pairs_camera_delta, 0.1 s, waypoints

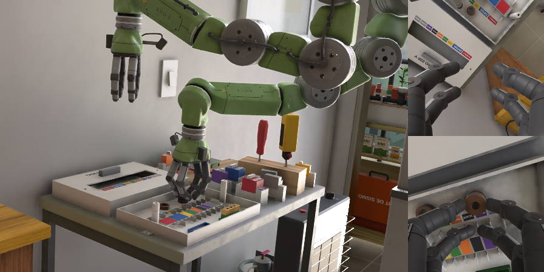R -42 148 1408, -10 97 23, 78 -7 62, 20, tips 19 -18 146, 18 18 145, -18 9 143, -18 -9 143. L -184 -98 1288, -8 97 21, 0 21 -98, 39, tips 18 27 146, 18 -28 147, -18 -28 147, -18 28 147. Base. Camera 1313, 8 -98 -21

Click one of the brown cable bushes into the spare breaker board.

R: position x=+1 y=+7 z=+1 grip=-16 thumb thumb_x=+0 thumb_y=+26 thumb_z=-12 index index_x=+0 index_y=-35 index_z=-19 middle middle_x=+0 middle_y=-26 middle_z=-14 ring ring_x=+0 ring_y=+26 ring_z=-14 | L: position x=+0 y=+0 z=+0 grip=-1 thumb thumb_x=+0 thumb_y=-1 thumb_z=-1 index index_x=+0 index_y=+0 index_z=-1 middle middle_x=+0 middle_y=+0 middle_z=-1 ring ring_x=+0 ring_y=+0 ring_z=-1 | base forward=+1 left=+0 turn_left=+0.0
